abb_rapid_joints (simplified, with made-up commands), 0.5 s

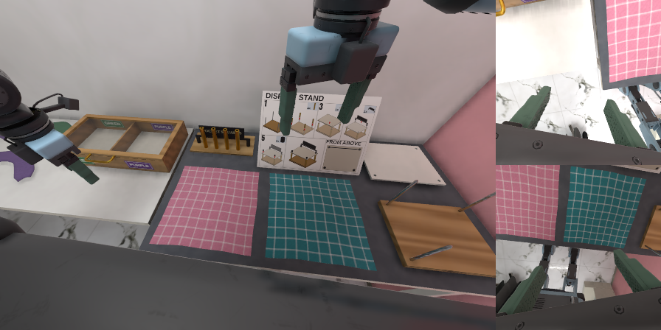R joints 138 22 -90 98 120 -100 56, 397 -65 1216, -2 -4 -100, 38 -92 3, 95. L joints 14 98 7 121 99 -89 11, 349 445 1052, 0 0 -100, -36 -93 0, 75. Torso joints 472. Base. Head 8 50. Camera 145 11 1388, 64 9 -77, 14 -99 0
T_ROB_R: MoveAbsJ [137.6,21.8,-89.7,98.3,120.1,-99.6,56.1], v10, fine, tool0;
T_ROB_R: g_MoveTo 95.1;
T_ROB_L: MoveAbsJ [14.4,98.0,7.0,120.9,98.8,-88.7,10.7], v10, fine, tool0;
T_ROB_L: g_MoveTo 75.1;
Set_torso [472.4];
Set_base [0.0,0.0,0.0];
Set_head [8.0,49.9];

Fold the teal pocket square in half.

T_ROB_R: MoveAbsJ [133.2,28.2,-90.8,108.4,116.2,-97.3,49.6], v150, fine, tool0;
T_ROB_R: g_MoveTo 92.1;
T_ROB_L: MoveAbsJ [3.8,72.2,19.5,125.8,78.4,-103.7,0.0], v300, fine, tool0;
T_ROB_L: g_MoveTo 70.2;
Set_base [0.0,-0.3,0.0];
